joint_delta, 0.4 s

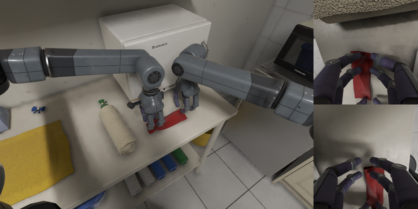R joints 80 20 -91 85 81 -85 -153, 672 23 32, 0 0 -100, -78 -62 0, 22, tips 22 -20 176, 22 20 176, -22 20 176, -22 -21 176. L joints 92 52 -105 102 -92 77 89, 546 150 33, 0 0 -100, 78 62 0, 22, tips 22 21 176, 22 -20 176, -22 -20 176, -22 21 176. Torso joints 668. Head 14 47. Camera 127 20 610, 66 17 -73, 25 -97 0

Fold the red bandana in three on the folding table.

R533523505559524476493510t500495500i500505500m500505500r500495500 L522510517530515530550510t500505500i500495500m500495500r500505500 T499
